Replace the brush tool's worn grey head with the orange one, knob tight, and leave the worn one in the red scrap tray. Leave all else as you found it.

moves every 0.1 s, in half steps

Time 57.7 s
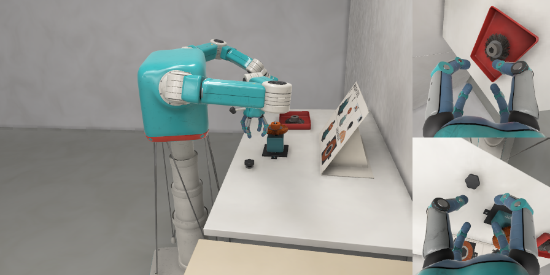C522 R541637594500600500560500580063t500462623i538500624m500538624r461500623e549580521 L589633703565575513470540414054t500534623i533500623m500466623r466500623e511574750

R458582462
R477572479
R490552491
R496524498
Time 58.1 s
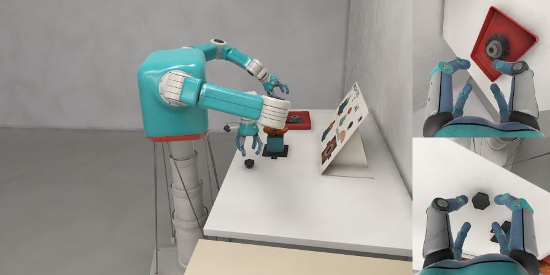C522 R534653587500600500560500580063t500462623i538500624m500538624r461500623e546589517 L589633703564575513470540414054t500534623i533500623m500466623r466500623e511574750

hold
hold
R500514500500502498500
R502530500
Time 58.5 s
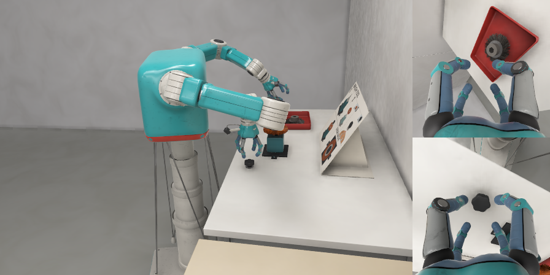C522 R534655587500600500560500580063t500462623i538500624m500538624r461500623e546590517 L589633703565575513470541414054t500534623i533500623m500466623r466500623e511574750

R500536500
R500532500t500503500i498500500m500498500r503500500
R498526500t500506499i490500498m500490498r509500498
R498520500t500503500i496500500m500496500r503500500
